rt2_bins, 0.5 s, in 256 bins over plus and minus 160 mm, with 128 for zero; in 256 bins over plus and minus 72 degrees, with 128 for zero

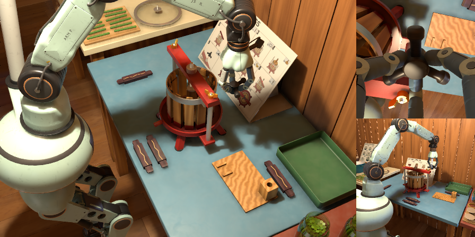R 484 -222 279, 2 0 -100, -29 -96 0, 23, tips 0 -19 145, 17 10 145, -16 10 146. Base. Camera -53 -998 1136, 28 62 -73, 91 -42 -1

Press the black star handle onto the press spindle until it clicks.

0 89 210 160 129 127 149 241 128 128 128 128 128 128 128 128 128 128 128 128
